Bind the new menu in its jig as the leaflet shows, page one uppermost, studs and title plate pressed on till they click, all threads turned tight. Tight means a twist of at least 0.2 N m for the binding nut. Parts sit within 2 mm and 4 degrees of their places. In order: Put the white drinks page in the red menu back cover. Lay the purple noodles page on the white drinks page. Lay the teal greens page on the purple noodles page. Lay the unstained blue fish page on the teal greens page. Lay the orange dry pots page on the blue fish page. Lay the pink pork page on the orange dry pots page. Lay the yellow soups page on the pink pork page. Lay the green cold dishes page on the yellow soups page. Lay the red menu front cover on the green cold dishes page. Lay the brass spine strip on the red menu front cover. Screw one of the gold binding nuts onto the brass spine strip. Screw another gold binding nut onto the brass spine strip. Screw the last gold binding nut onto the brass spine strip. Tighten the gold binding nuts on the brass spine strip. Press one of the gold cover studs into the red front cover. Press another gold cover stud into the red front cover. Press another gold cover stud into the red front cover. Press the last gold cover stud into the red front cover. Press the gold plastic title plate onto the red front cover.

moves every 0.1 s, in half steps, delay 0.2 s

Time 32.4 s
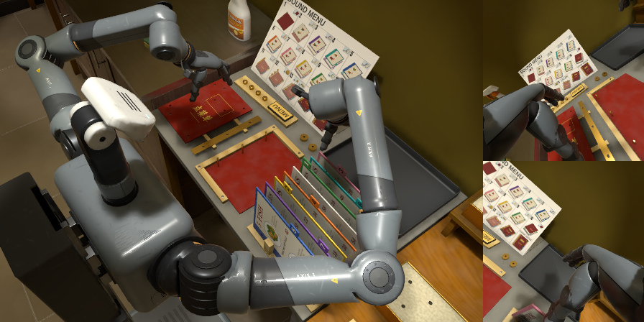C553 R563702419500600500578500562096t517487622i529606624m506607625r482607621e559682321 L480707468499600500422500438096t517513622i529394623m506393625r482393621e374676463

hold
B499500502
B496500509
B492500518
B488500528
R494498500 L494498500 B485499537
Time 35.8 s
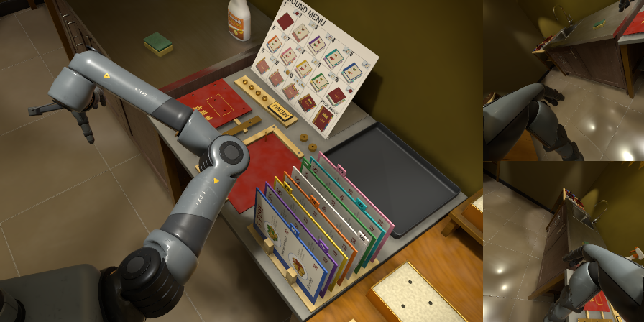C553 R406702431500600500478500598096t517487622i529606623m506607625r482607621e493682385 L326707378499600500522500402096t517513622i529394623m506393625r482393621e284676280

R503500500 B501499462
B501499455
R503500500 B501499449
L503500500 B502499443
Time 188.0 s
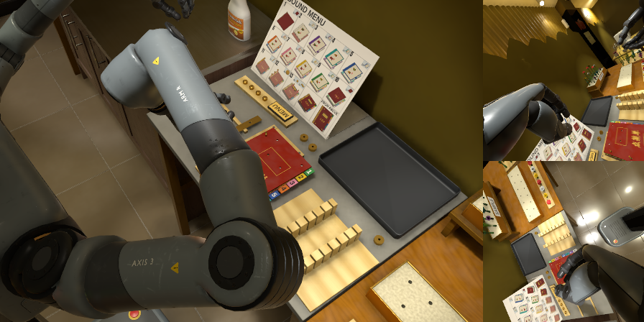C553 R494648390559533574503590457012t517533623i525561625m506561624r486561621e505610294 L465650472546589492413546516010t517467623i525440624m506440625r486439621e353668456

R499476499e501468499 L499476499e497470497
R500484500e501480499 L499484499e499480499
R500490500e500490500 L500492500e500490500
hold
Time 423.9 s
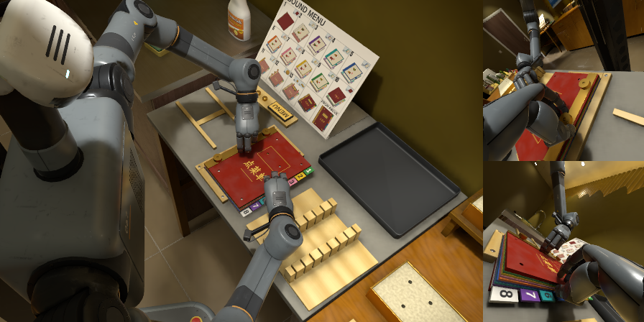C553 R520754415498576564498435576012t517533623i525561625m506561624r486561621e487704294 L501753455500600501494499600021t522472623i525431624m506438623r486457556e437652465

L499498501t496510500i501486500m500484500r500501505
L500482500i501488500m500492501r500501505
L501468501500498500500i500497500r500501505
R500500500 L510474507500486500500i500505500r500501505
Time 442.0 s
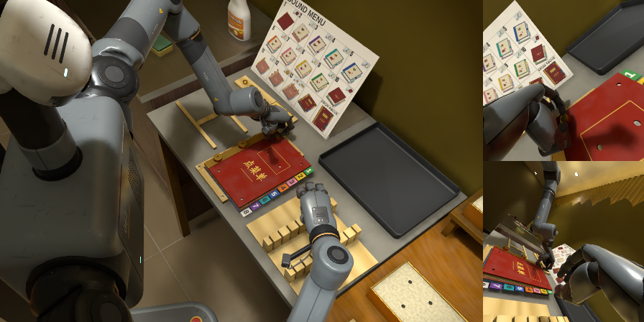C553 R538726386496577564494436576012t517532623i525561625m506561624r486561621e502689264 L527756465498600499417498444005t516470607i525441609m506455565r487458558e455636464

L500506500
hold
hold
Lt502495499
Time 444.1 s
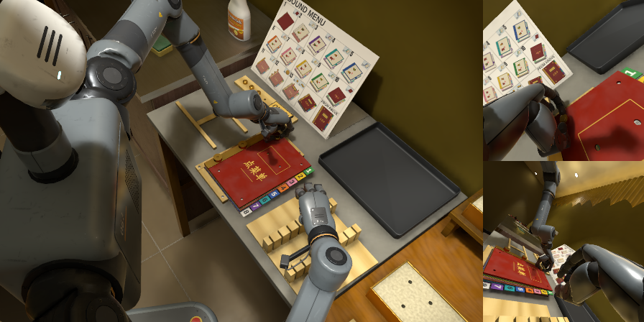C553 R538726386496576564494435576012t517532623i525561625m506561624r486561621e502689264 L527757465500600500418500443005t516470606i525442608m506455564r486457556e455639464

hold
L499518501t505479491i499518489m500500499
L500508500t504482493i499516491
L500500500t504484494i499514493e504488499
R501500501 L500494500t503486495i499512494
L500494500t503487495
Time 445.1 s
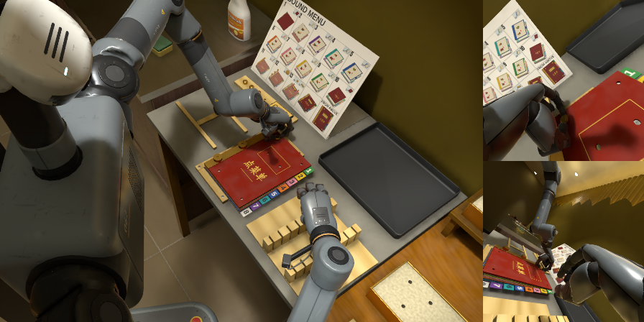C553 R539726386496577564494436576012t517532623i525561625m506561624r486561621e502689264 L527757465498600499417498444004t515469608i525442610m506455563r486457556e456637464

Lt503490496
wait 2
Lt502495498i500505497
Lt499500500i500501500
Lt500501500i500499500
L499496501t500502500i500498500
L497480500i500498499
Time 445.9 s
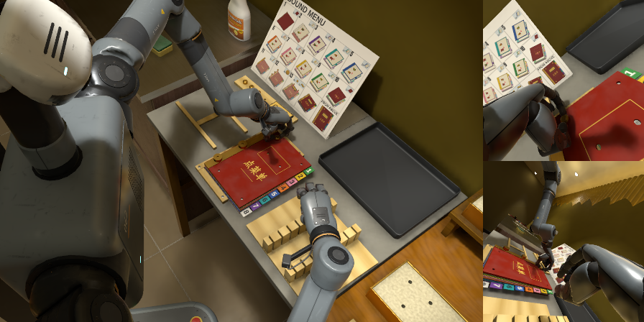C553 R538726386496577564494436576012t517532623i525561625m506561624r486561621e502689264 L527756465498600499417498444005t516470608i525442610m506455563r486457556e455637464

L499458501t500503500i500497500
L496430513t501506501i501492500m500501505r500501504
L492412526t502504500m500500506r500501505
L490408541m500500506r500501505
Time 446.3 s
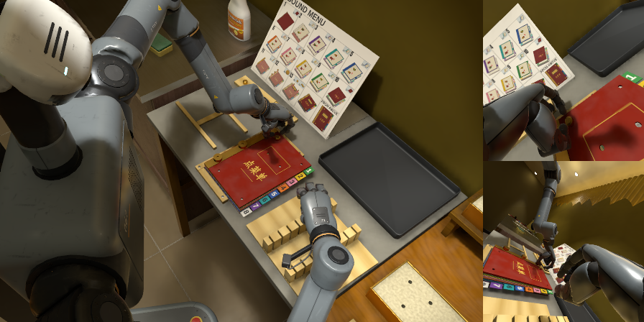C553 R539726386495577564494436576012t517532623i525561625m506561624r486561621e502689264 L527752465498600499418498443009t515472608i525439609m506455563r486457556e453633465

L486420557t501499499m500500506r500501505
L481464577m500500505r500501505
L478510594m500500504
L478540599r500500502
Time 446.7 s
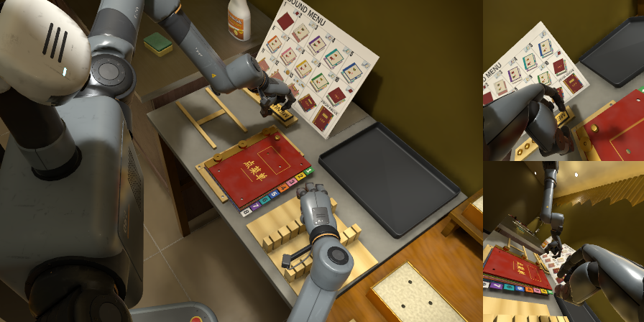C553 R538726386495576564494436576012t517532623i525561625m506561624r486561621e502689264 L526735472498600499418498443016t517476608i526432609m506456569r487459562e440623464

L481550596501500499500
L481548585
L479544575
L479542572
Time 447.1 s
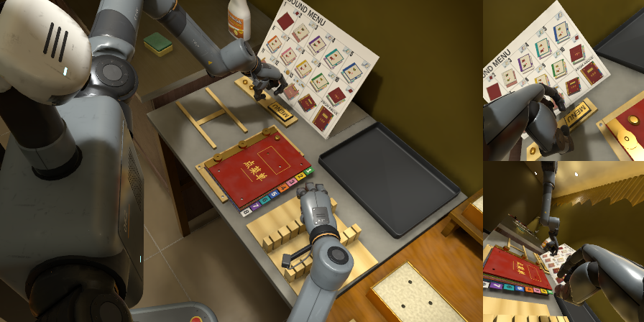C553 R538726386496577564494436576012t517532623i525561625m506561624r486561621e502689264 L521739494498600500417498444015t517475607i526432609m506456574r487460566e441627465

L479542575
L479542575
L484536565
L486526548
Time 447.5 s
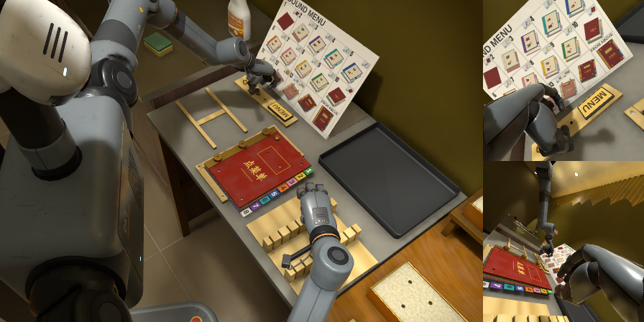C553 R538726386496577564494436576012t517532623i525561625m506561624r486561621e502689264 L516748511498600500417498444015t517475607i526432609m506456574r487459566e440640466

R500500500 L493512524503498500500
hold
hold
hold
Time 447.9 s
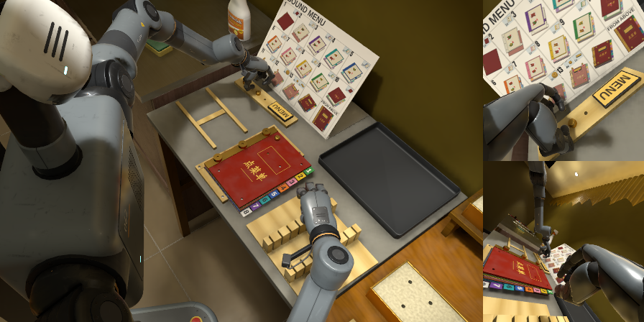C553 R538726387496577564494436576012t517532623i525561625m506561624r486561621e502689264 L513755521498600500418498443015t517475607i526432609m506456574r487459566e440651465

hold
L501516499
L503532497
L503536497
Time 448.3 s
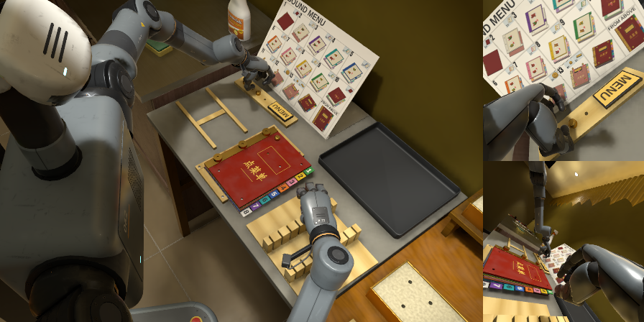C553 R538726386496577564494436576012t517532623i525561625m506561624r486561621e502689264 L513754521498600501418499443015t517475607i526432609m506456574r487459566e440651465

L503528500
L500518500
hold
L497500500
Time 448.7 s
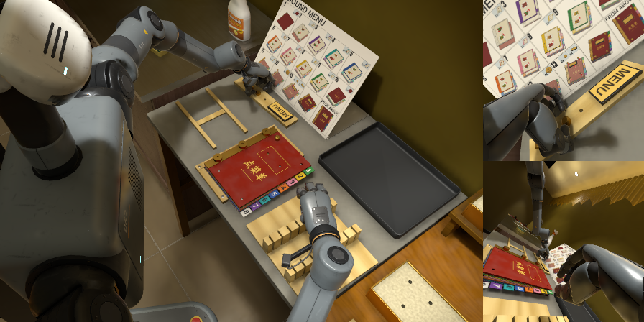C553 R538726386495577564494436576012t517532623i525561625m506561624r486561621e502689264 L514761521498600500418498443015t517475607i526432609m506456574r487459566e442658464

hold
Lt500497500i500503499
L500498500500502500500t500495500i500506499
hold
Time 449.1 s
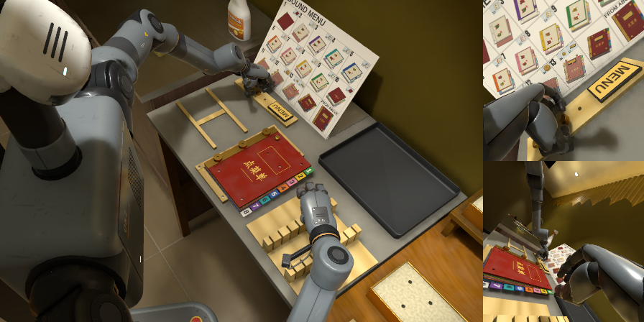C553 R538726386496577564494436576012t517532623i525561625m506561624r486561621e502689264 L514762521498600501418498443015t517475607i526432609m506456574r487459566e441659464

L500500500i500505500
Li500504500
Lt500499500i500504500
Lt500501500i500501500
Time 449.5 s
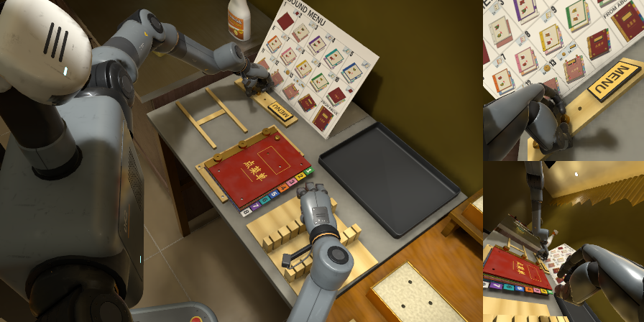C553 R538726386495577564494436576012t517532623i525561625m506561624r486561621e502689264 L514762521498600501417498444008t517471607i525438608m506456574r487459566e441659464

Lt500498499i500502499m500501499r500500499
Lt501495498i500505497m500500497r500500497
Lt501494498
Lt501492498i499507497m500500497r500500497
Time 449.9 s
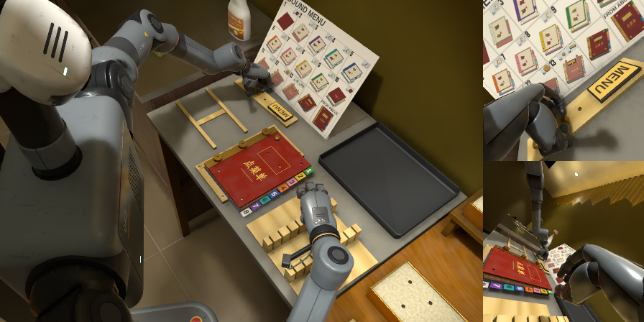C553 R538726386496577564494436576012t517532623i525561625m506561624r486561621e502689264 L514762521498600501417498444007t517471607i525440609m506456574r487459566e441659464

Lm500500497r500500497
Lm500500497
L500498500i499508496m500500497r500500497
L500482500m500500497
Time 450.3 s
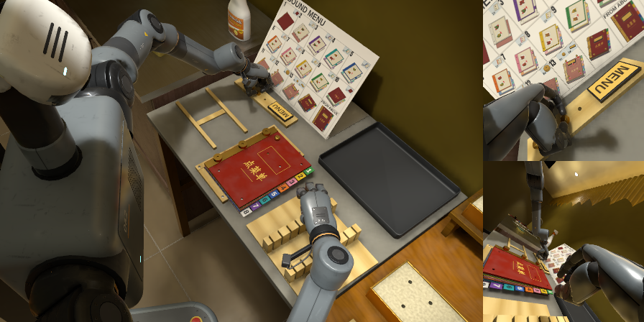C553 R538726386496577564494436576012t517532623i525561625m506561624r486561621e502689264 L514762521498600501417498444004t517469607i525441609m506456570r487459562e441659464

L503466494m500500497r500499497
L514462466
L526466433t502493497m500500497r500499498
L535472411
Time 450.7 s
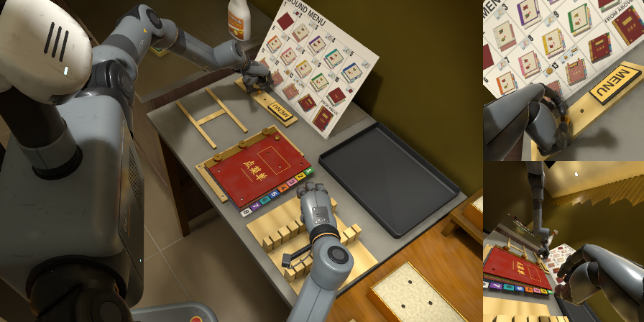C553 R538726387495577564494436576012t517532623i525561625m506561624r486561621e502689264 L514758521498600501417499444004t517469608i525441609m506456566r487459559e441655465

L537478399
Re501500499 L537480396e541438495
L536480398
L536484398
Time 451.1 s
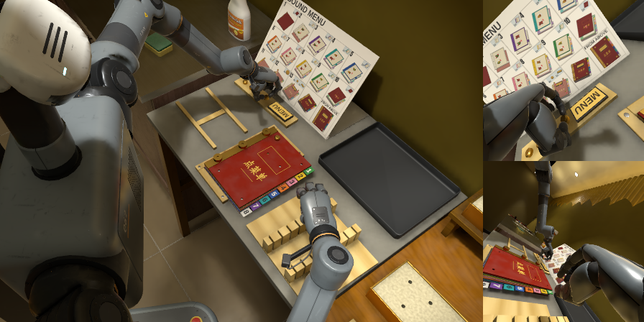C553 R538726386496576564494436576012t517532623i525561625m506561624r486561621e502689264 L521752503498600501417499444004t517469607i525441609m506456563r487458557e444640466

L534490396
L539498395
L541506395
L541512395e551512488
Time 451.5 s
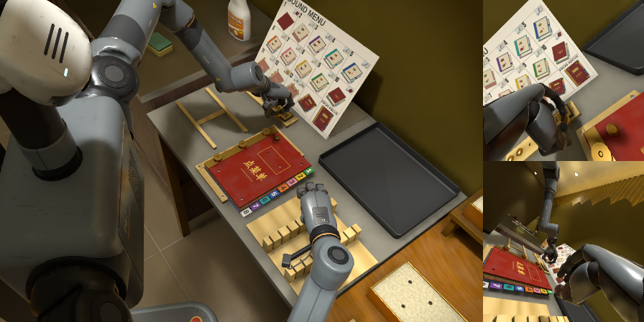C553 R538726386496576564494436576012t517532623i525561625m506561624r486561621e502689264 L529749481499600501417499443004t517469607i525441609m506456563r487458557e451633465

L540512396e558516484
L540512396e561516481
L537512399
L529510419
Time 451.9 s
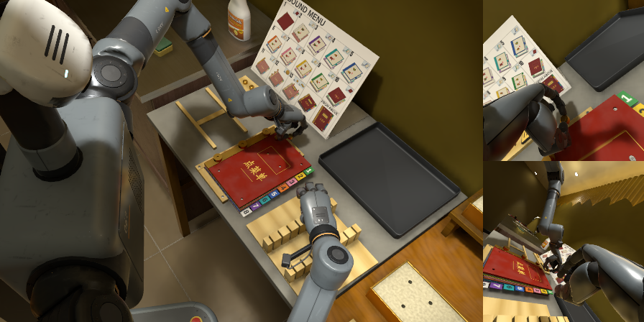C553 R538726387495577564494436576012t517532623i525561625m506561624r486561621e503689264 L538751458498600501417499444004t517469607i525441609m506456563r487458557e461635462

L521508445
L510502473
hold
hold
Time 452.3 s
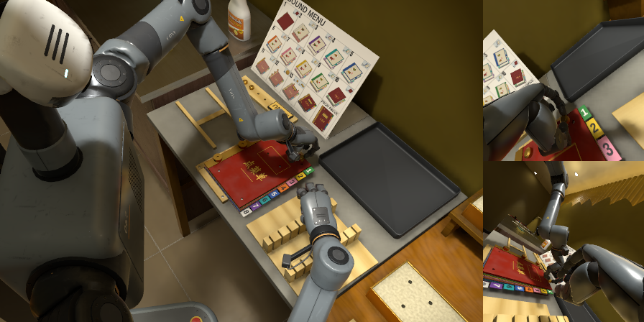C553 R539726386495576564494436576012t517532623i525561625m506561624r486561621e502689264 L545753441498600501417499444004t517469607i525441609m506456563r487458557e471639459

hold
L500500500
hold
hold
